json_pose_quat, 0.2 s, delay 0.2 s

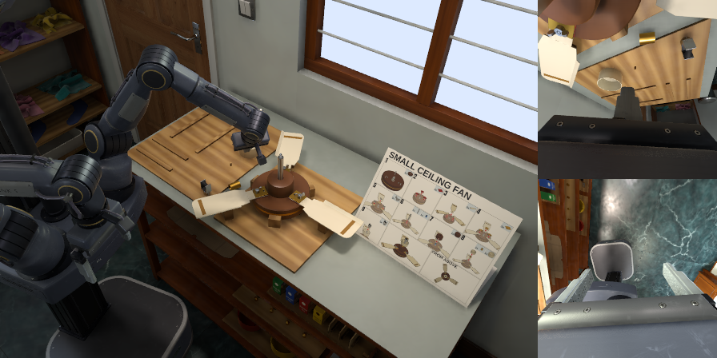R 395 -207 400, 0 0 -100, 0 -100 0, 110. L 410 434 198, -36 41 -84, -76 -65 1, 0. Base. Camera 948 -627 1201, -29 66 -69, 92 39 -1
{"right": {"position": [0.395, -0.207, 0.400], "rotation": [0.000, -1.000, 0.001, 0.001], "gripper": 0.110}, "left": {"position": [0.410, 0.434, 0.198], "rotation": [0.117, -0.870, 0.402, 0.262], "gripper": 0.000}, "base": [0.000, 0.000, 0.000]}

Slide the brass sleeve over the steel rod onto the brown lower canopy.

{"right": {"rotation": [0.000, -1.000, 0.001, 0.000]}, "left": {"position": [0.409, 0.435, 0.198], "gripper": 0.040}}
